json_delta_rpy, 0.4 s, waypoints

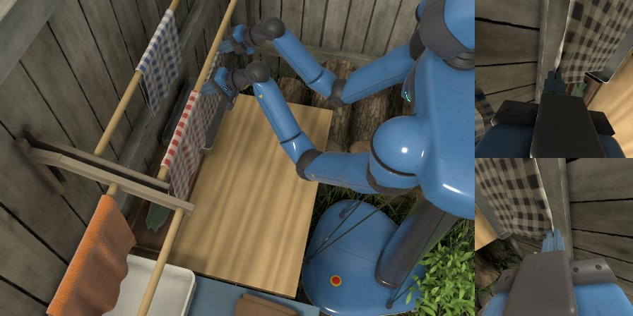R 724 -198 304, 82 12 -56, 56 8 83, 2. L 699 -6 303, 82 11 -56, -56 -7 -83, 2. Base. Camera 155 811 1423, 25 -47 -85, -91 -41 -5

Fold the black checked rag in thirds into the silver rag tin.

{"right": {"rotation": {"roll": 0.0, "pitch": -0.1, "yaw": 0.0}}, "left": {"rotation": {"roll": 0.0, "pitch": -0.1, "yaw": 0.0}, "grip": 0.02}, "base": {"forward": -0.1, "left": 0.0, "turn_left": 0.0}}
